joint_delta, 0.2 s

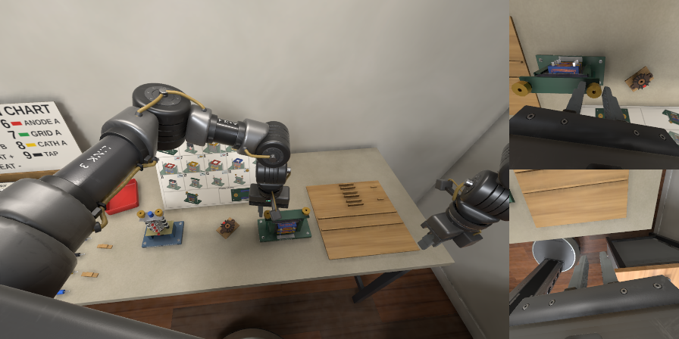R joints 99 53 -115 114 -71 -2 -55, 451 -369 191, 0 0 -100, 41 -91 0, 22. L joints 85 5 -108 87 -71 -4 -2, 496 49 118, 0 0 -100, -10 100 0, 32. Torso joints 842. Base. Camera 127 16 736, 65 13 -74, 20 -98 0

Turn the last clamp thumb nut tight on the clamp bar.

R496499499497503497498500 L488497512488485492831500 T503 B500500500
